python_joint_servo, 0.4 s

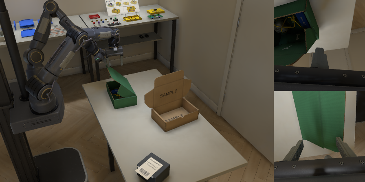R joints -30 57 -2 58 -17 75 -50, 556 40 233, 0 0 -100, -100 9 0, 82. L joints 15 33 29 115 -99 23 66, 539 128 191, 60 -19 -78, 37 93 7, 0. Torso joints 564. Base. Camera 100 -1532 1085, 30 78 -55, 93 -37 -2
right.servo_j([-0.524, 0.994, -0.033, 1.019, -0.292, 1.313, -0.880])
right.gripper.move(0.082)
left.servo_j([0.266, 0.577, 0.504, 2.014, -1.736, 0.408, 1.160])
left.gripper.move(0.000)
torso.move(0.564)
base.move(0.000, 0.000, 0.000)

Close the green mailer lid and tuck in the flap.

right.servo_j([-0.525, 0.993, -0.033, 1.022, -0.293, 1.310, -0.880])
left.servo_j([0.448, 0.685, 0.686, 1.782, -1.098, 0.499, 0.194])
